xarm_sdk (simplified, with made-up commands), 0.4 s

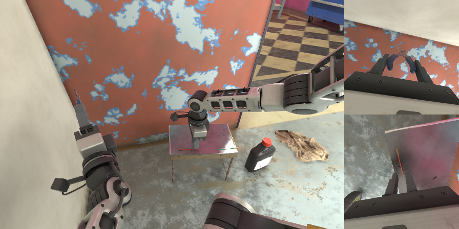R 379 -403 258, 0 0 -100, 59 -81 0, 20. L 566 -113 531, 84 -50 20, -17 10 98, 68. Camera 202 77 838, 39 -66 -65, -87 -50 -1
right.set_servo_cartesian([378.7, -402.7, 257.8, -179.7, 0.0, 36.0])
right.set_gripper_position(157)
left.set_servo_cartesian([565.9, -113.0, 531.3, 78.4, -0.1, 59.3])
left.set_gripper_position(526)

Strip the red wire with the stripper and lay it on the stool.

right.set_servo_cartesian([378.4, -402.0, 249.8, -179.7, 0.0, 36.1])
right.set_gripper_position(103)
left.set_servo_cartesian([566.1, -113.0, 531.6, 78.4, -0.1, 59.3])
left.set_gripper_position(449)
